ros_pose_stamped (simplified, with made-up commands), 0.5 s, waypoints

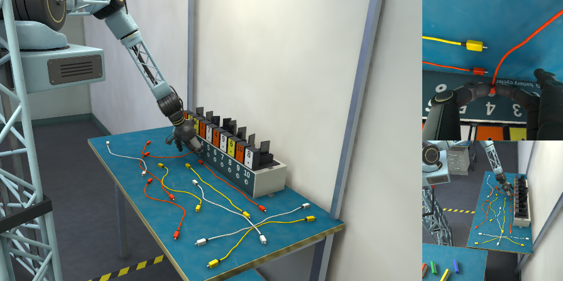R 776 79 853, 47 -14 -87, 28 96 0, 7, tips 0 -16 158, 30 95 177, 0 14 160, -30 95 176. Camera -370 -868 1493, 74 56 -37, 61 -79 4
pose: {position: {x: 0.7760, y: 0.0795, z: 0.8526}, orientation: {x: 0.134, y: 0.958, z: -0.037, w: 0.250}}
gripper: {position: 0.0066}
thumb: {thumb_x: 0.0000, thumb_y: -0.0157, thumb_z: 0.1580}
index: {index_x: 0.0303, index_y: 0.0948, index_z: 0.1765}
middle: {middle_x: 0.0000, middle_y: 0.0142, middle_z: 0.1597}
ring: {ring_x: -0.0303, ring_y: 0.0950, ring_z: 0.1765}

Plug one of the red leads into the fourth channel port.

pose: {position: {x: 0.7900, y: 0.0772, z: 0.8526}, orientation: {x: 0.111, y: 0.961, z: -0.028, w: 0.250}}
gripper: {position: 0.0000}
thumb: {thumb_x: 0.0000, thumb_y: -0.0007, thumb_z: 0.1490}
index: {index_x: 0.0303, index_y: 0.0948, index_z: 0.1755}
middle: {middle_x: 0.0000, middle_y: -0.0098, middle_z: 0.1446}
ring: {ring_x: -0.0303, ring_y: 0.0950, ring_z: 0.1755}
